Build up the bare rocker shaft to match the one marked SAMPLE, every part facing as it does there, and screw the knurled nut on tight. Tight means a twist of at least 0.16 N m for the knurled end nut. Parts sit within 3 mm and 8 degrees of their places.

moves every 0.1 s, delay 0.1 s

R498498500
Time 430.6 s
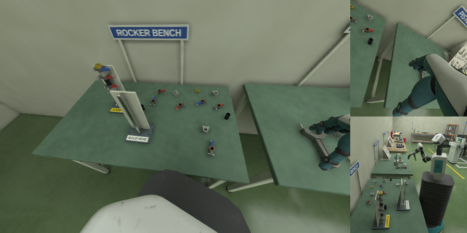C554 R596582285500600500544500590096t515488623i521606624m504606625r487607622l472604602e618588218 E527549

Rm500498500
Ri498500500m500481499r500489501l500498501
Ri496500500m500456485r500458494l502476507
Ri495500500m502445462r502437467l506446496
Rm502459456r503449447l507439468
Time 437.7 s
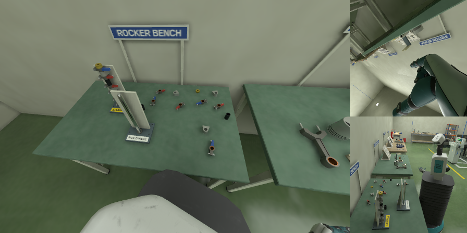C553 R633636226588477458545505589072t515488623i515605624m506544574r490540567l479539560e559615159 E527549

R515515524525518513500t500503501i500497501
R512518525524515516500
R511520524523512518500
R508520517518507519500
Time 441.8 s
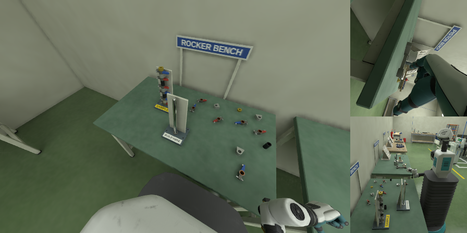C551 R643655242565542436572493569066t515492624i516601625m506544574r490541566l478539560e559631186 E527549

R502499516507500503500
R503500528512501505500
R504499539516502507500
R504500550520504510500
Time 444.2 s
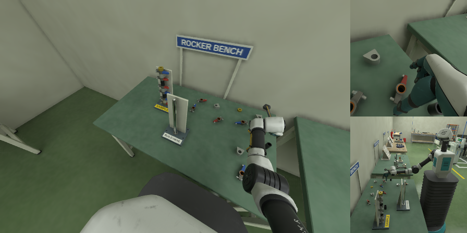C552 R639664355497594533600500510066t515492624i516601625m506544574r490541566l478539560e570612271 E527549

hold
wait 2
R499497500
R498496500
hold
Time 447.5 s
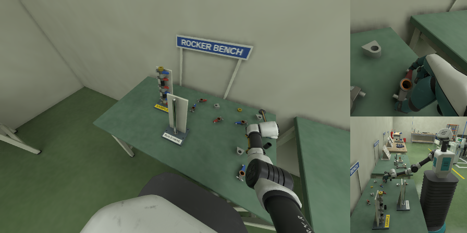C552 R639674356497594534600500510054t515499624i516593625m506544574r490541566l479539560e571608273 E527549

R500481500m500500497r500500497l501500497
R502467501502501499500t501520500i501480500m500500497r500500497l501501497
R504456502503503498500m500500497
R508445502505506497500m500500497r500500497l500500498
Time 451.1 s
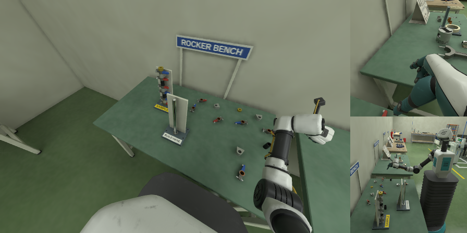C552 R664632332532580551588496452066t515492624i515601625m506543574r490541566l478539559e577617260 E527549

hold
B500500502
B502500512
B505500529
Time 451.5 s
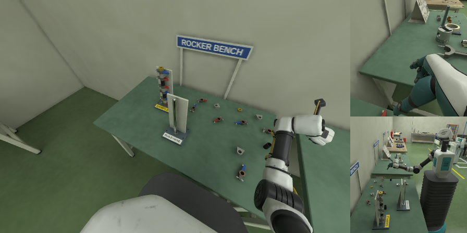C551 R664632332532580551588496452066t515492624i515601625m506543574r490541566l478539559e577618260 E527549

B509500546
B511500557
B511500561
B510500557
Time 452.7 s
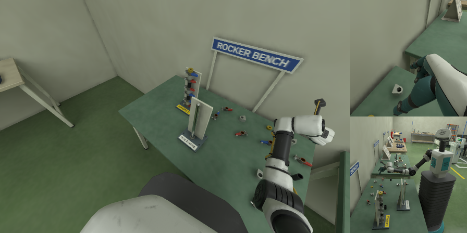C551 R664632332532580551588496452066t515492624i515601625m506543574r490541566l478539559e577618260 E527549

hold
hold
E494499
E473497
E441494
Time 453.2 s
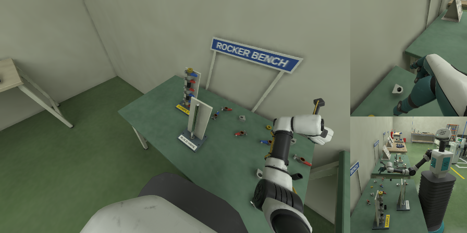C551 R663633334531580551588496453066t515492624i515601625m506543574r490541566l478539559e577618260 E526549

E406491
E379488
E364487
E365487
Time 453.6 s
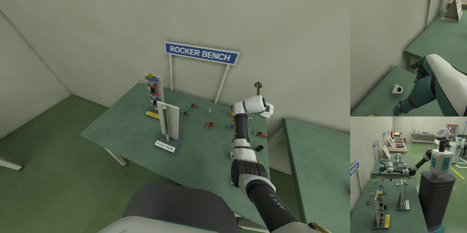C549 R602633394505580559600496497066t515492624i515601625m506543574r490541566l478539559e557618290 E500546

E381488
E412491
E448495
hold
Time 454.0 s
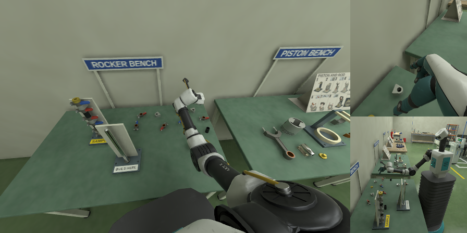C547 R525634420480580556592496539066t515492624i515601625m506543574r490541566l478539559e528619307 E475544

hold
hold
hold
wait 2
R505504498500501500500
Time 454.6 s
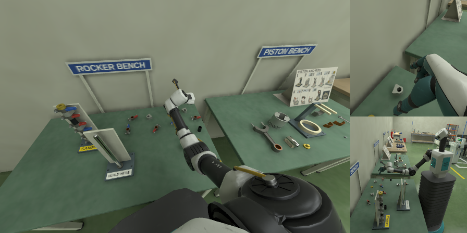C546 R520634421478580556591496542066t515492624i515601625m506543574r490541566l478539559e526619308 E474544

R512513496500503500500
R521524494499506501500
R529533493499508501500
R536541491499509501500
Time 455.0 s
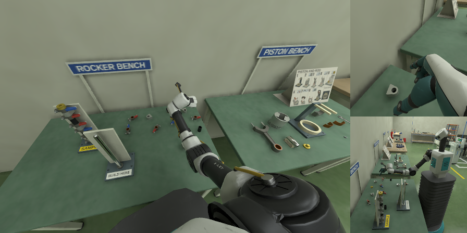C546 R528643419481581556594497535066t515492624i515601625m506543574r490541566l478539559e531621306 E474544

R540545488498510501500
R538541488498509501500
R532533490499507501500
R521524493500505501500
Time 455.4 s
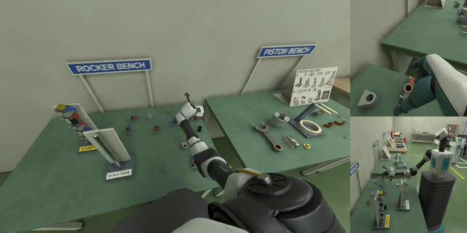C546 R542659416487582556597499524066t515492624i515601625m506543574r490541566l478539559e537624304 E474544

R511516496500503500500
R503506499
hold
hold
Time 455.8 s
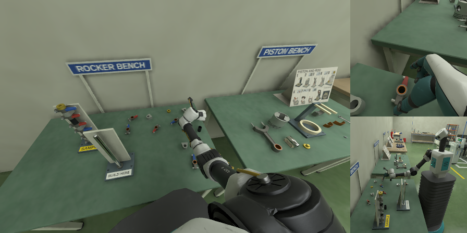C546 R546666415488582556598500521066t515492624i515601625m506543574r490541566l478539559e540625303 E474544

hold
R499504500500501500500
R498511502
R498516503
R498517503499500501500
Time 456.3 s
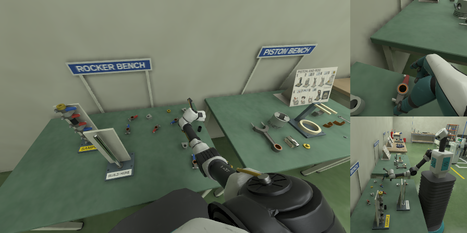C546 R546670416489582556598500520066t515492624i515601625m506543574r490541566l478539559e538623305 E474544

R499514502
R499509501
R499504500
hold
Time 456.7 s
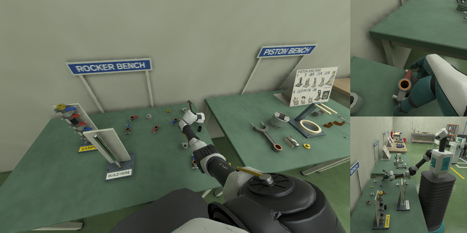C546 R546676417488582556598501520066t515492624i515601625m506543574r490541566l478539559e537622307 E474544

R500498499
hold
Rt500505500i500494500
hold
Rt500505500i500495500
Rt500504500i500495500
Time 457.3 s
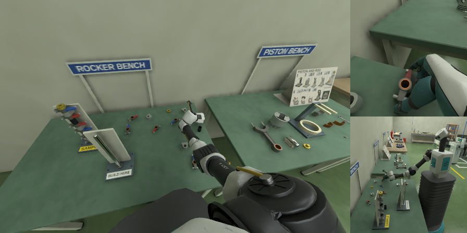C546 R546676417488582556598501520059t515496625i515596625m506543574r490541566l478539559e536621307 E474544

Rt500505500i500494500
Rt500505500
Rt500503500
Rt500510501i500490501m500500498r500500499l501501499
Rt501517501i501482501m500500497r500500497l501501497
Rt500520501i501480501m500500497
Rt501521500i502479500m500500497r500500497l501500497
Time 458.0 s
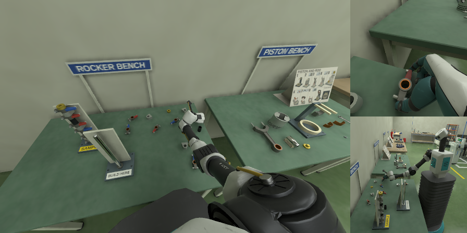C546 R546676417488582556598501520052t515501625i515591626m506543572r490541563l479540557e536621307 E474544

Rm500500497r500500497l500500498
Ri501479499m500500497l500500498
Rm500500497r500500497l500500498
hold
Rm500500497r499501497l500501498
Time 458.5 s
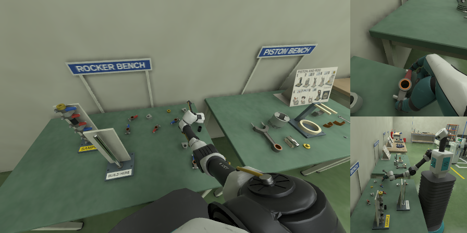C546 R546676417488582556598501520051t515501625i515591625m506544568r491541560l479540554e536621307 E474544

hold
R500498499m500500497r500501498l500501498
R500498500
Rm500501498r500501499l500501499
hold
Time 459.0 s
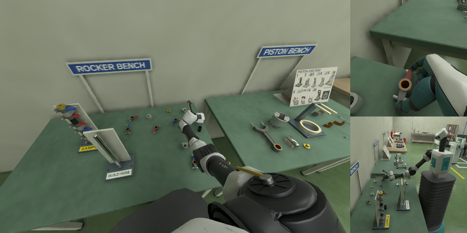C546 R546676418488582556598501520052t515501624i515591625m506544564r490542557l478541551e536621308 E474544

hold
R500490499
R500481499501501500500
R499467502503501500500
R497457504505500501500
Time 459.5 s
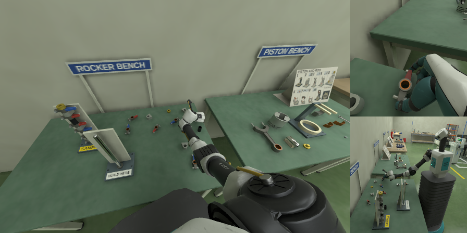C546 R546671418488582556598501519052t515501624i515591625m506545563r490542557l478542551e537622306 E474544

R495446507508500503500
R493441508510501505500
R492438508511501505500
R492437506512500505500
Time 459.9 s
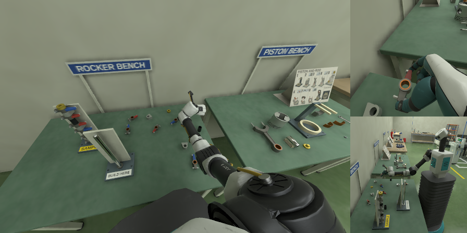C546 R543649421485574566598503519052t514501624i515591625m506545563r490542557l478542551e539622306 E474544

R492436504512499505500
R492437501512499505500
R491435499513498505500
R491437498512497505500
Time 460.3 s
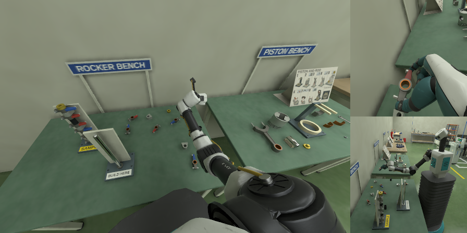C546 R540623424479561577598507520052t514501624i515591625m506545563r490542557l478542551e540621308 E474544

R491436497512496504500
R491439496511496503500
R491447495510496503500
R492456496508496502500
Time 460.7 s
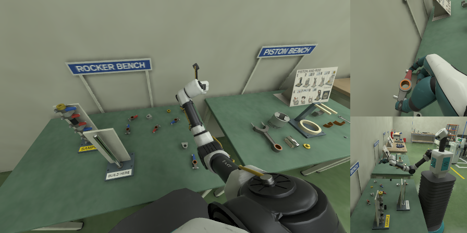C546 R537601423473548584596509526052t514501624i515591625m506545563r490542557l478542551e541619310 E474544

R495470498506496501500
R497479499504497500500
R498489499
hold
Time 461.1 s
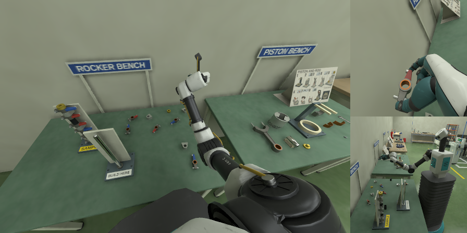C546 R534587423467539586594508532052t514501624i515591625m506545563r490542557l478542551e540617312 E474544

hold
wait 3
R499498497
hold
R499498498
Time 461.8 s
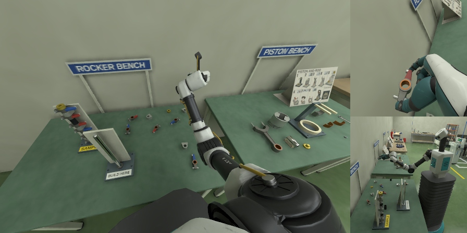C546 R534587423467539586594508532052t514501624i515591625m506545563r490542557l478542551e540617312 E474544

hold
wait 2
B498504502
B494510505
B490517508
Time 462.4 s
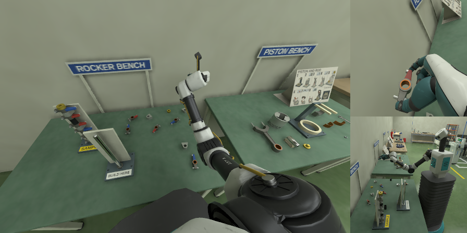C547 R534587422467540586594508532052t514501624i515591625m506545563r490542557l478542551e539617311 E474544

B486524511
B482531514
B478537516
B475542519
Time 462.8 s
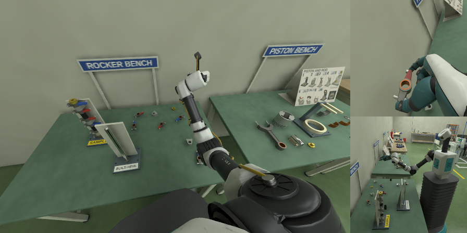C547 R533587422467539586594508532052t514501624i515591625m506545563r490542557l478542551e537617309 E474544

B472545521
B470549523
B468552524
B468553524
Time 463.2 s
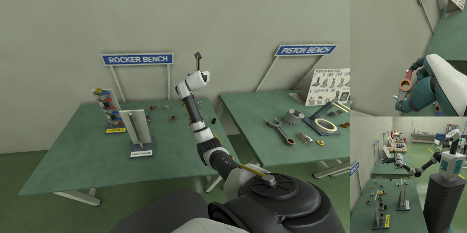C546 R534587422467539586594508532052t514501624i515591625m506545563r490542557l478542551e537617309 E474544

B467554525
Rt503521500r500501499 B467554525
B468553525
B470550523
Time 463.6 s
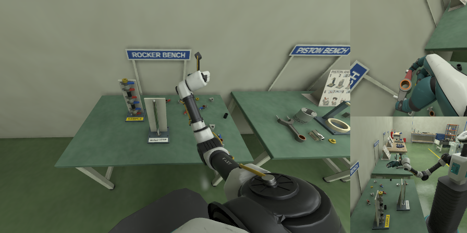C546 R534587422467540586594508532052t514501624i515591625m506545563r490542556l478542551e540617312 E474544

B471547521
B473544520
B477538518
B480533516
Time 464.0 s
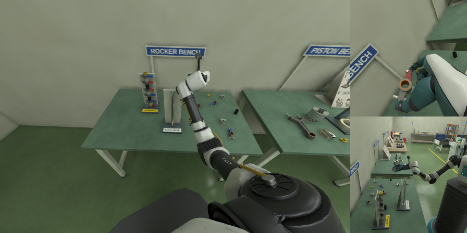C546 R534587423467539586594508532052t515501624i514591625m506545563r490543556l478542551e539617311 E474544

B484526512
B488520509
B493513506
B497506503
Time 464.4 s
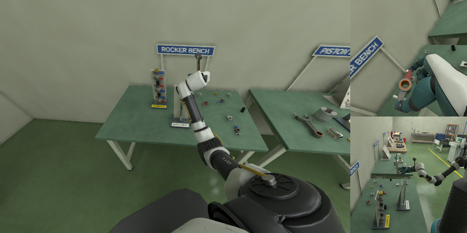C546 R534587423467539586594508532052t515501624i514591625m506545563r490543556l478542551e541617313 E474544

hold
hold
hold
hold
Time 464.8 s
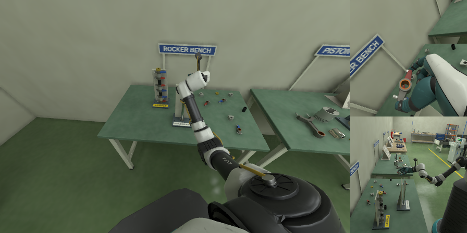C546 R534587423467540586594508532052t515501624i514591625m506545563r490543556l478542551e540617312 E474544

hold
hold
hold
hold
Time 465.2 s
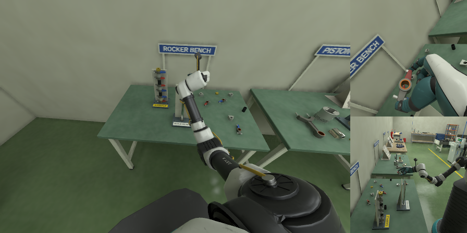C546 R534587423467539586594508532052t515501624i514591625m506545563r490543556l478542551e540617312 E474544

R496498496496503499500
R490499493492506498500t501521500
R482499489486509496500
R477501486481512495500
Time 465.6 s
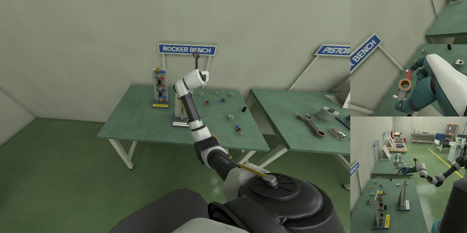C546 R532588421473547584596508526052t515501624i514591625m506545563r490543556l478542551e532614314 E474544

R474500483478514494500
R475499482477514494500
R479497483480512494500
R482497484483510495500
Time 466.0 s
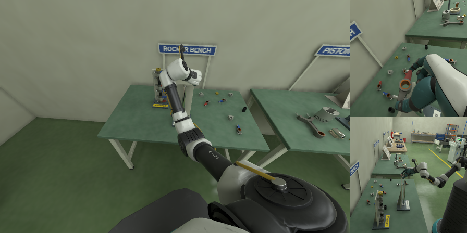C546 R524590415490569572600506508052t514501624i515591625m506545563r490543556l478542551e518606318 E474544

R487500487488507496500
R492502491493504498500
R496502494497502499500
hold
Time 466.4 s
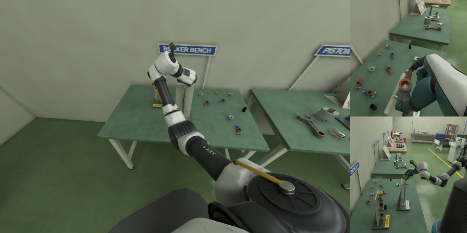C546 R519591410502581558600500497052t514501624i515591625m506545563r490543556l478542551e510598319 E474544

hold
hold
R499503499499500500500
R499507499
R499509499
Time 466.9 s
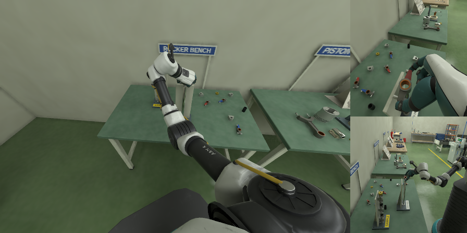C546 R518593409502582557600500496052t514501624i515591625m506545563r490543556l478542551e510599319 E474544

R499507499
R499507498
R500506498
R500503498
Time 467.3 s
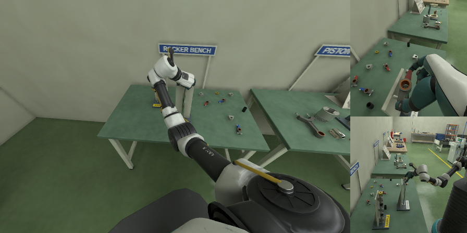C546 R518597409502582557600500496052t514501624i515591625m506545563r490543556l478542551e510601318 E474544

hold
hold
R499506498
R499516498
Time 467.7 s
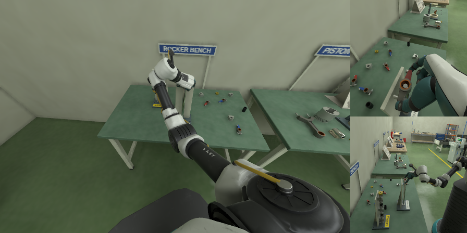C546 R518598409502582557600500496052t514501624i515591625m506545563r490543556l478542551e510601318 E474544

R500531498
R500541499
R500551498
R499556498
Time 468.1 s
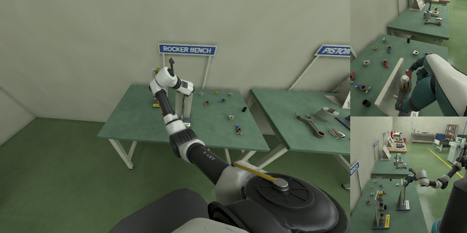C546 R518613409503582557600500496052t514501624i515591625m506545563r490543556l478542551e513609313 E474544

R499559498
R499558498
R499557498
R499558498
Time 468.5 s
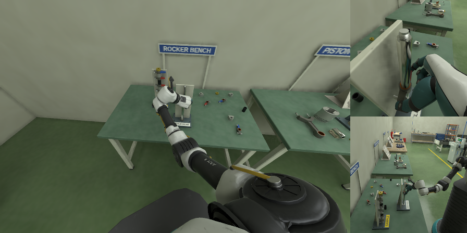C546 R518638409503582557600500496052t515501624i515591625m506545563r490543556l478542551e515615308 E474544

R500555498
R500552498
R500542498
R499530498
